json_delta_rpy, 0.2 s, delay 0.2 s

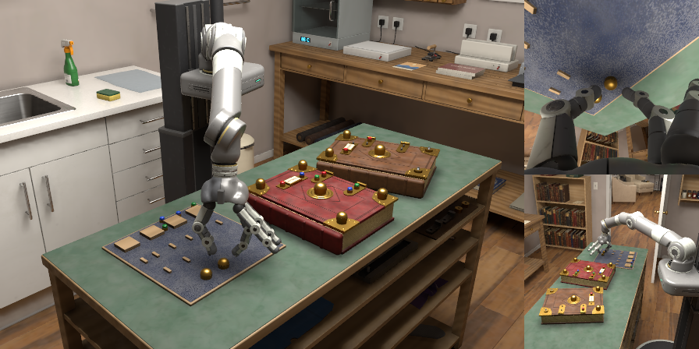R 545 -667 918, 12 -22 -97, 89 45 0, 36, tips 0 -30 176, 30 125 157, 0 29 178, -30 123 158. Base. Camera 1200 -1557 1616, -48 77 -42, 85 53 0

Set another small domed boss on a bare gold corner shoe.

{"arm": {"position": {"x": 0.8, "y": -2.4, "z": -7.6}, "grip": 0.24}}
